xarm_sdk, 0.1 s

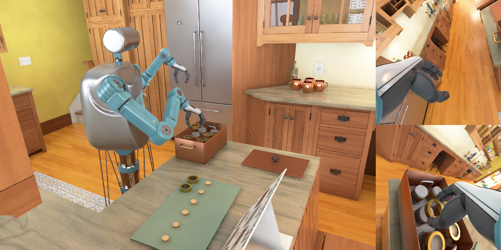R 405 43 154, 0 0 -100, 98 19 0, 48, tips 15 15 124, 24 78 125, 6 78 125. L 326 474 322, 0 0 -100, -99 -15 0, 44, tips 15 -18 124, 24 -76 125, 6 -76 126. Base. Camera 408 -1462 735, -3 93 -36, 100 1 -5
right.set_servo_cartesian([405.5, 43.3, 153.9, 180.0, 0.0, 101.1])
right.set_gripper_position(427)
right.move_thumb(15.0, 15.0, 124.1)
right.move_index(23.7, 78.5, 125.2)
right.move_middle(6.4, 78.0, 125.3)
left.set_servo_cartesian([326.0, 474.0, 322.5, 180.0, 0.0, -81.5])
left.set_gripper_position(386)
left.move_thumb(15.2, -17.6, 124.2)
left.move_index(24.3, -76.3, 125.5)
left.move_middle(6.0, -76.1, 125.5)
base.move(0.0, 0.0, 0.0)

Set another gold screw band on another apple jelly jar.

right.set_servo_cartesian([406.9, 43.3, 145.9, 182.0, -0.3, 101.1])
right.set_gripper_position(299)
right.move_thumb(15.5, 28.9, 122.1)
right.move_index(22.8, 71.1, 124.4)
right.move_middle(6.5, 71.5, 123.2)
left.set_servo_cartesian([326.0, 474.0, 322.5, 180.0, 0.0, -81.7])
left.set_gripper_position(388)
left.move_thumb(15.3, -17.3, 124.2)
left.move_index(24.2, -76.4, 125.4)
base.move(-0.1, 0.1, 0.0)
